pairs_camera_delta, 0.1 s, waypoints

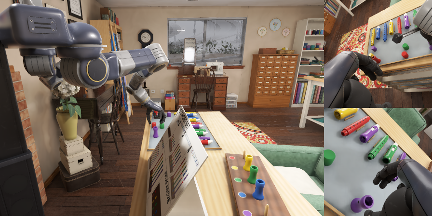R -36 78 1125, 1 96 28, 99 -5 15, 48, tips 15 15 125, 24 78 125, 7 79 126, -10 40 66, -21 39 59. L -295 -166 1139, 1 96 29, -90 13 -42, 49, tips 15 -15 124, 24 -79 125, 6 -79 125, -10 -40 66, -22 -39 59. Base. Camera 496, -1 -96 -29

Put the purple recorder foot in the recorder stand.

R: position x=+0 y=+11 z=+1 grip=-10 thumb thumb_x=+0 thumb_y=+5 thumb_z=+0 index index_x=+0 index_y=-5 index_z=+0 middle middle_x=+0 middle_y=-6 middle_z=+0 ring ring_x=+0 ring_y=+1 ring_z=-1 little little_x=+0 little_y=+1 little_z=-1 | L: position x=+0 y=+0 z=+0 rotation rx=+0.0 ry=-0.2 rz=+0.2 grip=-1 thumb thumb_x=+0 thumb_y=+0 thumb_z=+0 index index_x=+0 index_y=+0 index_z=+0 middle middle_x=+1 middle_y=+0 middle_z=+0 ring ring_x=+1 ring_y=+0 ring_z=+0 little little_x=+0 little_y=+0 little_z=+0 | base forward=+0 left=+0 turn_left=+0.0
